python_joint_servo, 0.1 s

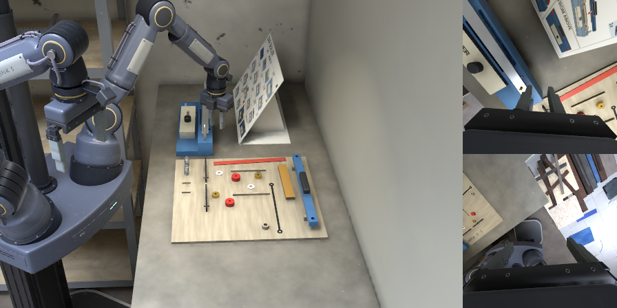R joints -19 8 3 64 -21 115 14, 380 -230 520, 0 0 -100, 0 -100 0, 110. L joints 44 21 -22 99 -2 43 22, 247 580 108, 0 0 -100, 100 -10 0, 32. Torso joints 593. Base. Camera 1055 -919 1138, -37 74 -56, 89 45 0
right.servo_j([-0.335, 0.140, 0.053, 1.112, -0.365, 2.002, 0.252])
right.gripper.move(0.110)
left.servo_j([0.770, 0.372, -0.384, 1.731, -0.026, 0.743, 0.379])
left.gripper.move(0.032)
torso.move(0.593)
base.move(0.000, 0.000, 0.000)

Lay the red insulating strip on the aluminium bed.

left.servo_j([0.728, 0.382, -0.323, 1.741, -0.098, 0.736, 0.223])
